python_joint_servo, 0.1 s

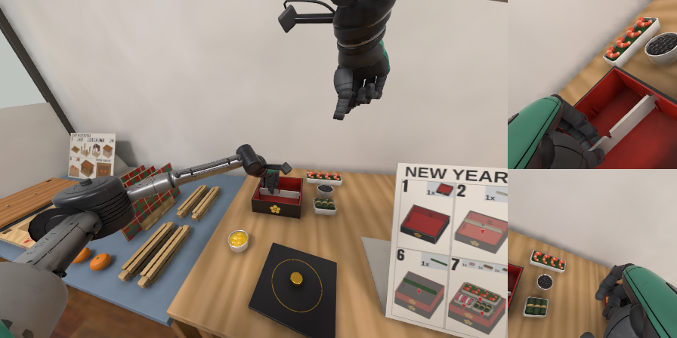R joints 127 10 -80 70 72 -102 70, 581 8 340, 1 -2 -100, 96 -26 1, 26, tips 16 18 107, 16 75 107, 6 44 74, -10 40 66, -21 39 60. L joints 91 47 -83 87 57 -55 43, 674 198 49, 9 -2 -100, -99 10 -9, 0, tips 15 -39 124, 20 -54 125, 4 -52 125, -13 -48 122, -28 -50 109. Torso joints 185. Base. Head 23 19. Camera 177 37 435, 79 37 -49, 38 -92 -8
right.servo_j([2.214, 0.173, -1.393, 1.228, 1.253, -1.787, 1.223])
right.gripper.move(0.026)
right.move_thumb(0.016, 0.018, 0.107)
right.move_index(0.016, 0.075, 0.107)
right.move_middle(0.006, 0.044, 0.074)
right.move_ring(-0.010, 0.040, 0.066)
right.move_little(-0.021, 0.039, 0.060)
left.servo_j([1.596, 0.822, -1.448, 1.526, 0.987, -0.967, 0.751])
left.gripper.move(0.000)
left.move_thumb(0.015, -0.039, 0.124)
left.move_index(0.020, -0.054, 0.125)
left.move_middle(0.004, -0.052, 0.125)
left.move_ring(-0.013, -0.048, 0.122)
left.move_little(-0.028, -0.050, 0.109)
torso.move(0.185)
base.move(0.000, 0.000, 0.000)
head.move(0.402, 0.325)

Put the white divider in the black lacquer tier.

right.gripper.move(0.027)
right.move_index(0.017, 0.075, 0.107)
right.move_ring(-0.010, 0.040, 0.065)
right.move_little(-0.021, 0.039, 0.059)
left.servo_j([1.587, 0.820, -1.450, 1.522, 0.980, -0.958, 0.754])
left.move_thumb(0.015, -0.055, 0.118)
left.move_index(0.020, -0.044, 0.122)
left.move_middle(0.004, -0.049, 0.124)
left.move_ring(-0.012, -0.046, 0.120)
left.move_little(-0.028, -0.051, 0.109)
